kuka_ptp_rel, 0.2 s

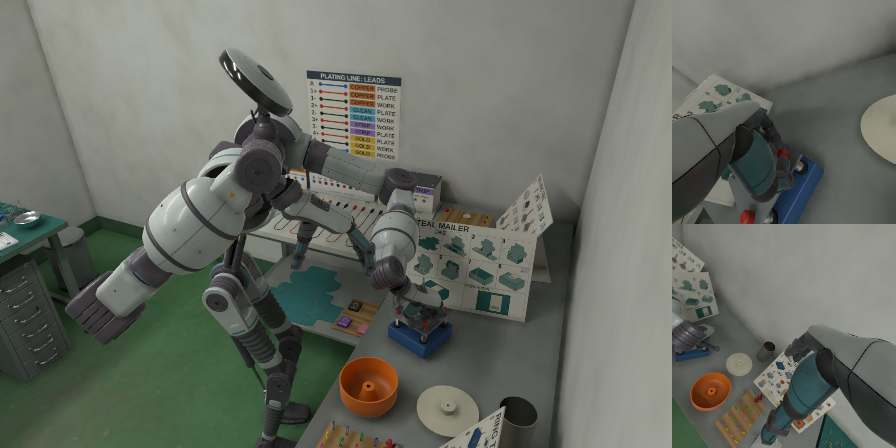R joints 123 111 -63 123 100 -92 14, 348 -579 574, 1 0 -100, 100 0 1, 119, tips 21 -14 152, 30 130 154, 6 130 155. L joints 88 -2 -97 95 37 -107 113, 579 -243 118, 3 8 -100, -94 -34 -5, 3, tips 25 -41 133, 27 -73 135, 9 -56 79. Torso joints 523. Base. Camera 460 -1360 1127, -11 86 -51, 99 11 -3

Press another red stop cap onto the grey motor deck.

R: PTP_REL {A1 -0.08, A2 0.01, A3 -0.14, A4 0.08, A5 -0.07, A6 0.07, A7 0.05}
L: PTP_REL {A1 -1.76, A2 0.17, A3 0.77, A4 -0.42, A5 -1.87, A6 -0.22, A7 -1.05}
L: GRIP(0.0)
